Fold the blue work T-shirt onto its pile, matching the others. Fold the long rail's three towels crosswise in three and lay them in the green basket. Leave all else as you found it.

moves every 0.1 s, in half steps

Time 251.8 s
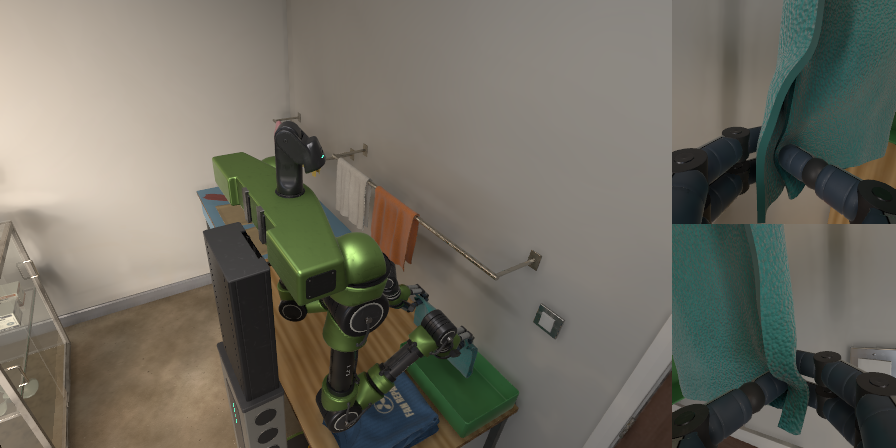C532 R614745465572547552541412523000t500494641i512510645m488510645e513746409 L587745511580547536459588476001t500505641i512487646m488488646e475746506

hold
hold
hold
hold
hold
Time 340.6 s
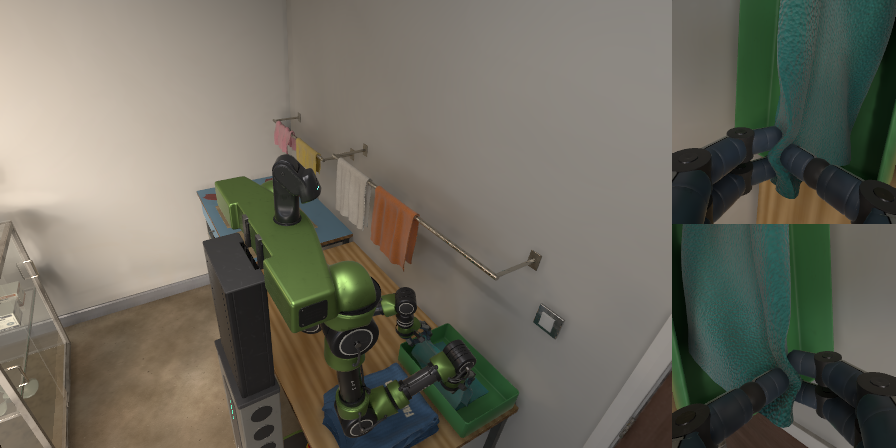C532 R621790461554573542564432536000t500495641i512510645m488510645e525766416 L595790507564573524436568464000t500506641i512490645m488491644e488763507

R487508495 L486510494
R492504497499500501500 Lt500477486
R496500498
hold
hold
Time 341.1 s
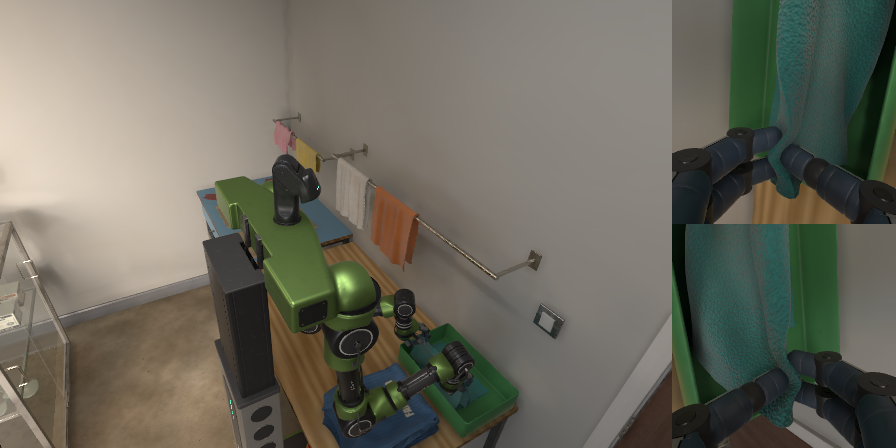C532 R619791460553574542565433536000t500495641i512510645m488510645e524766416 L594791507563574524435567464000t500506641i512490645m488491644e487763507

hold
hold
hold
hold
hold
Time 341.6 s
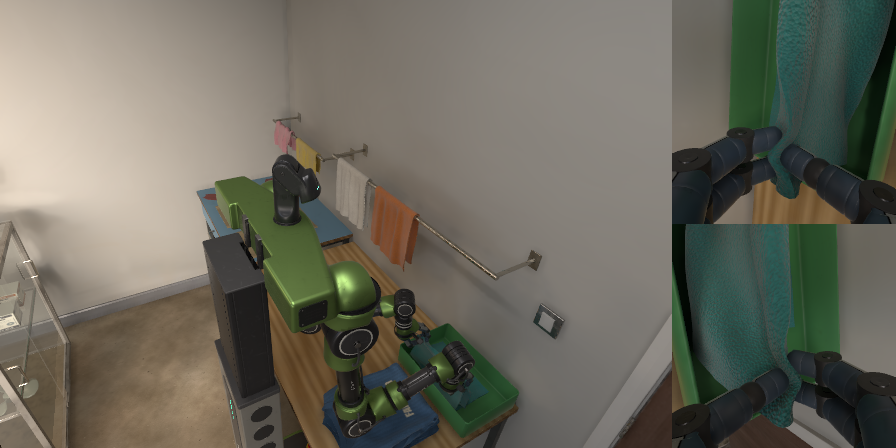C532 R619791460553574541565433536000t500495641i512510645m488510645e524766416 L594791507563574524435567464000t500506641i512490645m488491644e487763507

hold
hold
hold
hold
hold
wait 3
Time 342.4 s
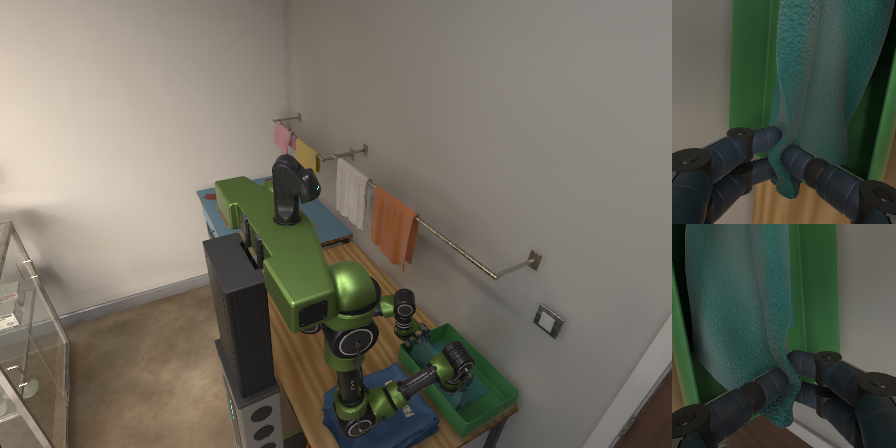C532 R619791460553574541565433536000t500495641i512510645m488510645e524766416 L594791507563574524435567464000t500506641i512490645m488491644e487763507

R496504498 L497506500499500501500
R494510497 L496512498
R493518495500500503500 L493522498499502501500
R493524495 L492526497499502501500
R493530498498502504500 L492534497497502503500
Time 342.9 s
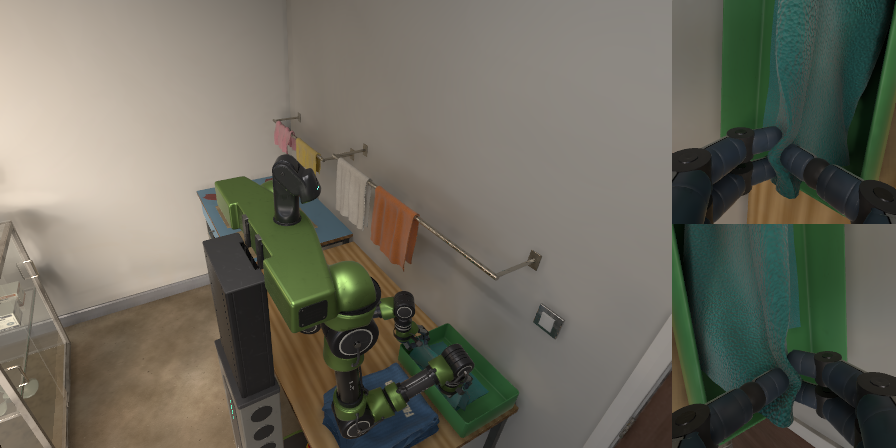C532 R619794459552574542565434536000t500495641i512510645m488510645e523766415 L593794506563574523434566464000t500506641i512490645m488491644e486763507

R493536498 L493540498
R497540500497500503500 L496544498496500504500
R500544500497500506500 L500544500497500506500
R508540506497500506500 L508540506495500507500
R519534512497500506500 L519534512497500506500
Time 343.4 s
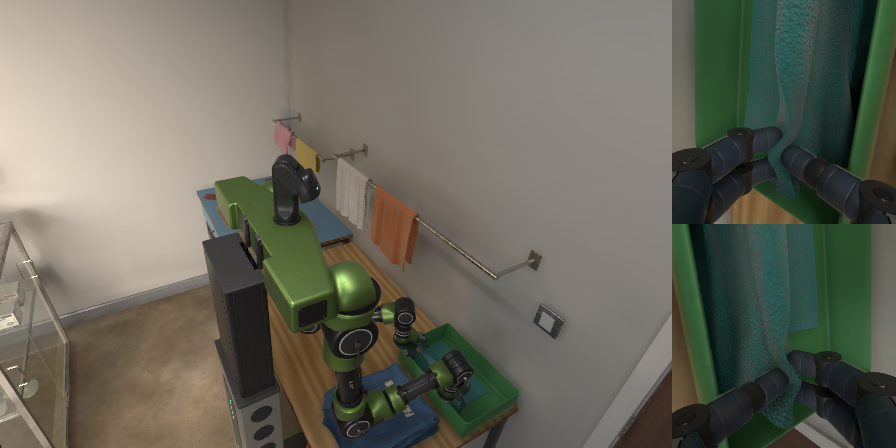C532 R619803460550577540568437537000t500495641i512510645m488510645e523766415 L594804506560577521432563462000t500506641i512490645m488491644e486763507

R529524517497500506500 L529526520497500506500
R534518520 L534518523
R540512523497500503500 L538512524497500503500
R540510523497500503500 L538510524497500503500
R540512523497500503500 L538512524
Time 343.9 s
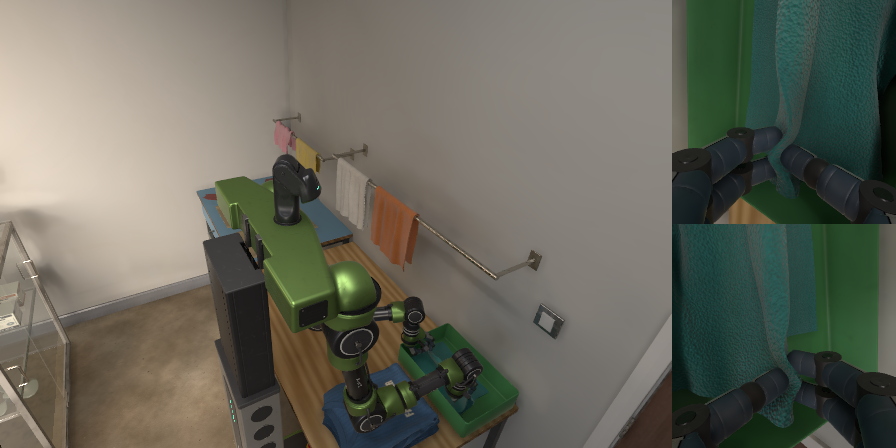C532 R627807464548579538570439538000t500495641i512510645m488510645e532765419 L602808511558579519430560461000t500506641i512490645m488491644e494761509

R537516523498500504500 L537516523498500504500
R536520522498500504500 L536522522
R532524520498500504500 L533526521498500504500
R530528518497500503500 L532528520
R530530518497500503500 L530530518497500503500
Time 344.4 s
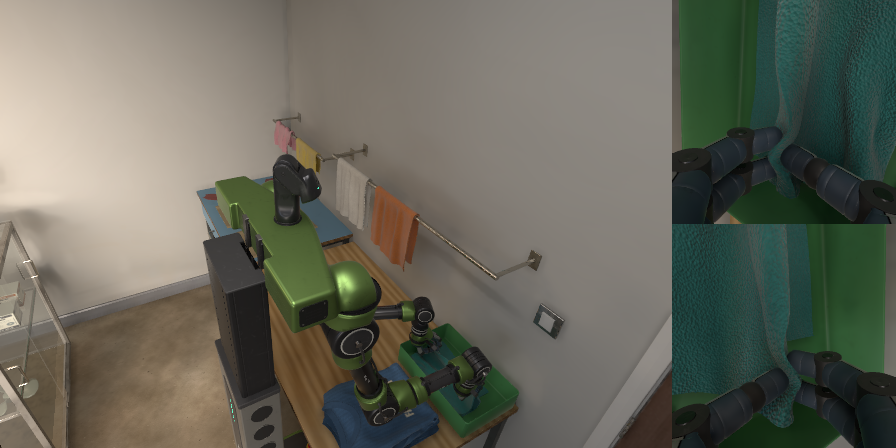C532 R635813469545581537571442539000t500495641i512510645m488510645e541762423 L610813515556581518429558461000t500506641i512490645m488491644e504757510

R530530518497500503500 L527530518497500503500
R530530518498500504500 L529530520497500506500
R530530518497500506500 L529530520
R529528517 L527528518497500506500
R525524515498500504500 L525526515
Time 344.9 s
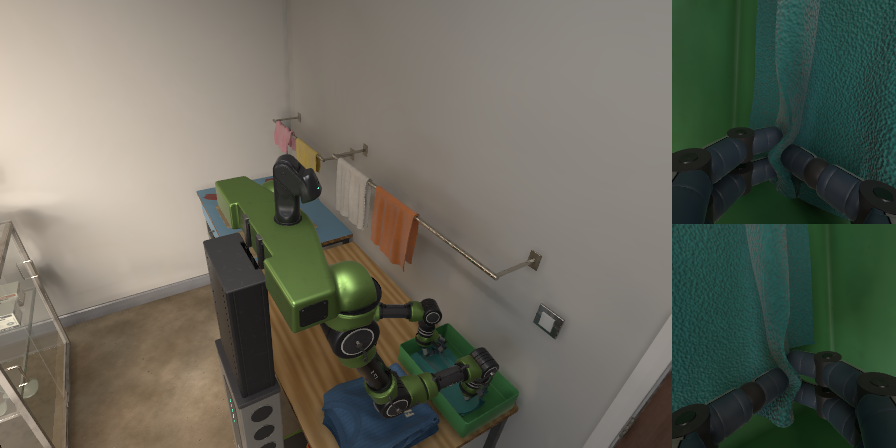C532 R642820472543583536573445540000t500495641i512510645m488510645e550759427 L616820519553583517427555460000t500506641i512491645m488491644e513751512

R521522514497500503500 L521522514497500503500
R515518511497500503500 L516518512497500503500
R512514508497500503500 L512514510
R507508505
hold
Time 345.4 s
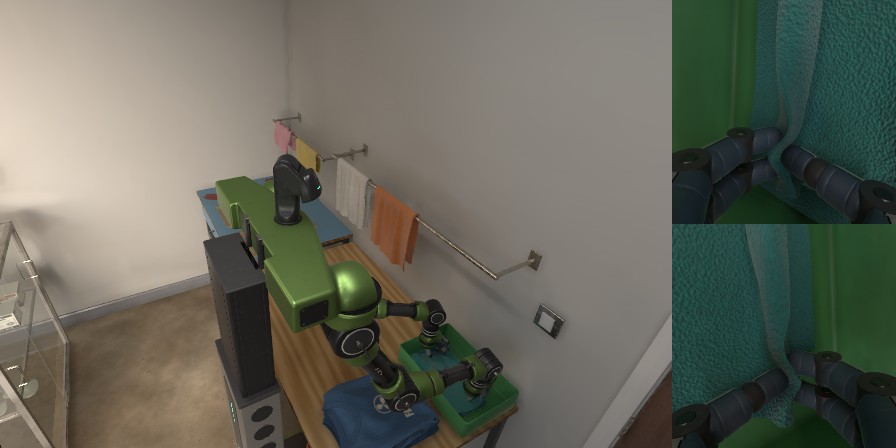C532 R645823474541584535574447541000t500494641i512510645m488510645e556755429 L620824521552584516426553459000t500506641i512491645m488491644e520747513

hold
L497498500
hold
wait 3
R499496501
hold
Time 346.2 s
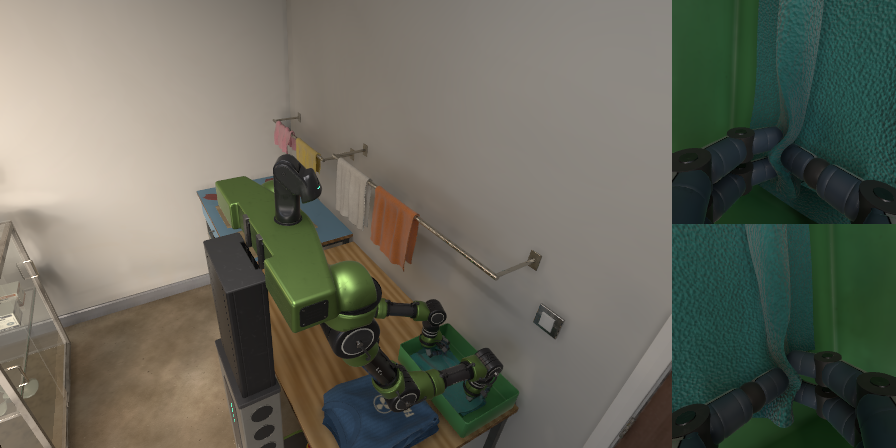C532 R645823474541584535574447541000t500494641i512510645m488510645e556755429 L620824521552584516426553459000t500506641i512491645m488491644e520746513

hold
R496492498 L493494498501500501500
R490488495501500499500 L487488495
R485482492 L485482492503498500500
R479478492503500497500 L481476491504498499500
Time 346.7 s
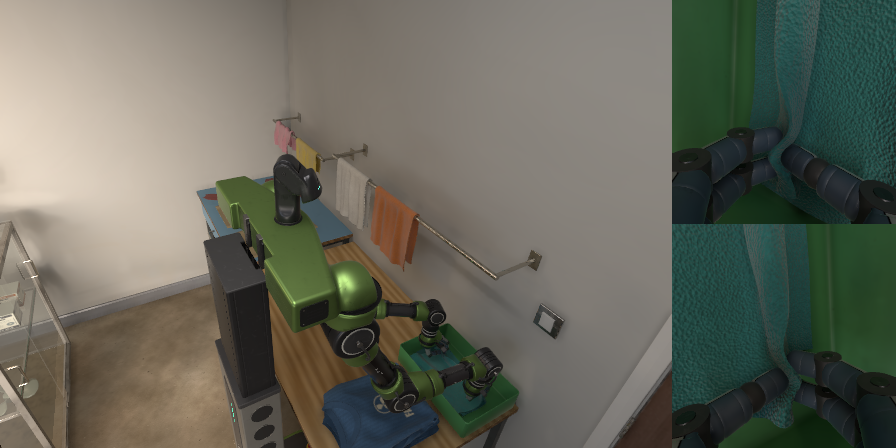C532 R645822474541584535574447541000t500494641i512510645m488510645e555756429 L619823520551584517426553459000t500506641i512491645m488491644e518748513

R476472489503500497500 L476472489506498497500
R474470489504500496500 L472468487506498497500
R468466486504498496500 L468466486507496499500
R467464487503498494500 L467464484507496499500
R465460486503500494500 L464464484506496497500
